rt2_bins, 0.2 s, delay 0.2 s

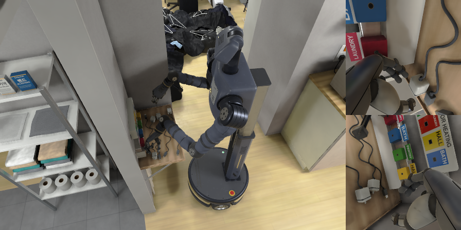R 447 -246 177, 26 -27 -92, 72 69 0, 41, tips 15 19 125, 23 75 125, 6 75 125, -10 40 66, -21 39 60. L 496 98 52, -7 72 -69, -99 1 11, 41, tips 15 -18 124, 24 -75 125, 4 -73 125, -10 -40 66, -22 -39 60. Base. Camera 331 887 1385, 1 -63 -78, -100 5 -6

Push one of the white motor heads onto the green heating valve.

0 128 128 128 128 128 128 147 128 128 128 128 128 128 128 128 128 128 128 128 128 128 128 128 128 123 128 128 128 137 128 128 128 128 128 128 129 127 128 128 128 128 128 128 128 128 128 128
